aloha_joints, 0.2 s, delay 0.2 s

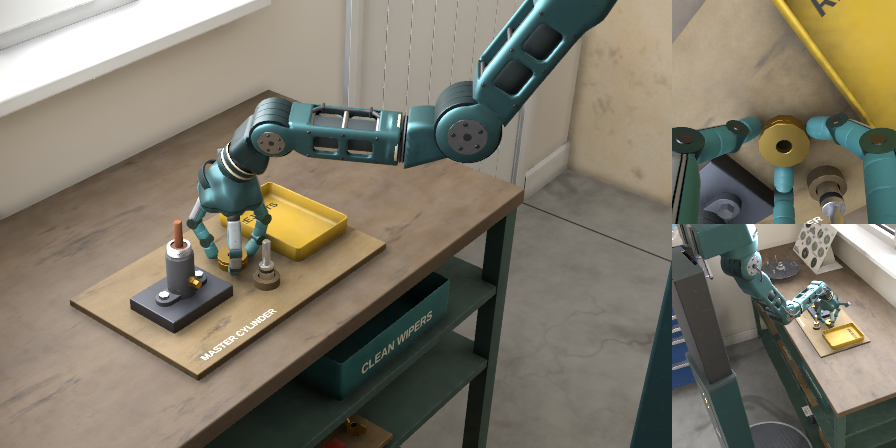R joints -20 23 68 -11 -53 -162, 554 150 29, 0 0 -100, -100 -10 0, 46, tips 0 -32 152, 27 16 151, -27 16 152. Torso joints 756. Base. Camera -173 1355 979, 35 -77 -54, -90 -43 2
[-0.341, 0.399, 1.194, -0.198, -0.917, -2.833, 0.31, 0.000, -0.032, 0.152, 0.027, 0.016, 0.151, -0.027, 0.016, 0.152, 0.756, 0.000, 0.000, 0.000]

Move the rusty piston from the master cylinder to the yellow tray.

[-0.341, 0.395, 1.273, -0.188, -0.988, -2.851, 0.36, 0.000, -0.035, 0.152, 0.030, 0.017, 0.152, -0.031, 0.018, 0.152, 0.756, 0.000, 0.000, 0.000]
